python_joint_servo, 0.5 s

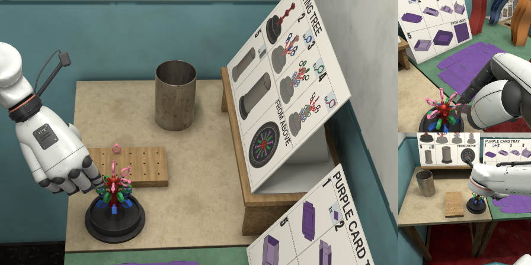R joints -10 -11 131 -71 72 120, 512 -83 155, 41 -5 -91, -9 -100 1, 0, tips 22 58 176, 24 72 178, 9 64 89, -14 61 80, -31 59 72. Torso joints 455. Base. Camera 134 -906 1157, 44 57 -69, 83 -56 6
arm.servo_j([-0.183, -0.197, 2.279, -1.231, 1.255, 2.089])
arm.gripper.move(0.000)
arm.move_thumb(0.022, 0.058, 0.176)
arm.move_index(0.024, 0.072, 0.178)
arm.move_middle(0.009, 0.064, 0.089)
arm.move_ring(-0.014, 0.061, 0.080)
arm.move_little(-0.031, 0.059, 0.072)
torso.move(0.455)
base.move(0.000, 0.000, 0.000)

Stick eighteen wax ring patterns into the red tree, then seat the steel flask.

arm.servo_j([-0.180, -0.159, 2.268, -1.236, 1.232, 2.120])
arm.move_thumb(0.023, 0.064, 0.174)
arm.move_index(0.025, 0.066, 0.176)
